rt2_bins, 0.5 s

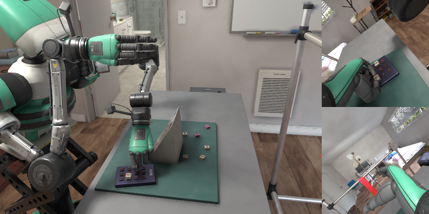R 498 8 440, 55 83 -13, 84 -53 15, 96, tips 15 -12 123, 21 106 124, 4 106 125, -13 107 122, -28 104 102. L 467 -21 37, -4 2 -100, -42 91 3, 5, tips 17 -32 107, 18 -60 108, 7 -45 65, -10 -42 57, -22 -41 52. Camera 837 -592 575, -39 81 -43, 91 42 -4

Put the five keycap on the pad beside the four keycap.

0 128 128 128 128 128 128 0 128 128 128 128 128 128 128 128 128 128 128 128 128 128 128 128 128 145 128 128 128 220 128 133 129 127 121 129 128 129 132 128 129 130 128 128 129
